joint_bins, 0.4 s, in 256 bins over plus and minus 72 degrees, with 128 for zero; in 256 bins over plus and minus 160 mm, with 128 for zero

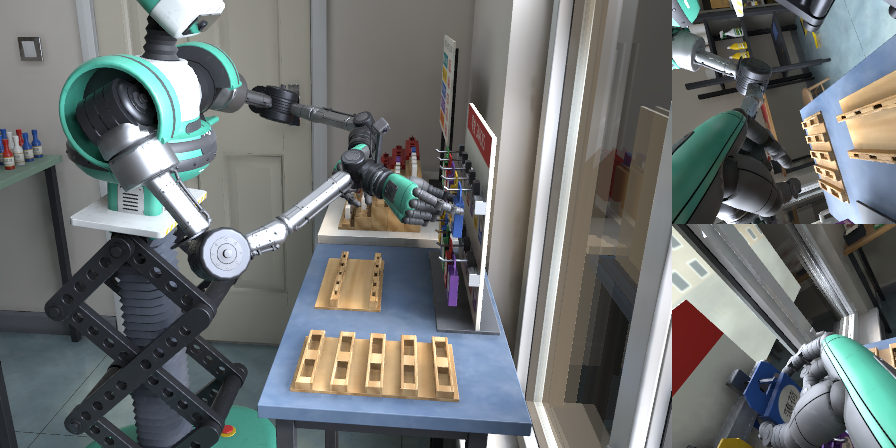R joints 36 4 -41 95 128 89 -34, 623 -108 237, 97 2 -25, 2 -100 0, 36, tips 15 12 124, 15 81 126, 6 45 63, -11 42 56, -22 42 51. L joints 61 62 -66 109 131 -57 -141, 439 77 181, 48 -67 -57, 82 58 2, 4, tips 15 -33 124, 16 -61 126, 7 -43 74, -10 -41 66, -21 -39 60. Torso joints 255. Base. Camera 528 -1213 583, -11 94 -33, 99 11 0

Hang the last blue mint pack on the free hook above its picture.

128 128 128 129 128 128 128 117 128 126 128 128 131 128 128 127 135 128 127 133 129 127 132 128 128 128 128 128 128 128 14 128 128 128 128 128 128 128 128 128 128 128 128 128 128 128 128 128 128 128
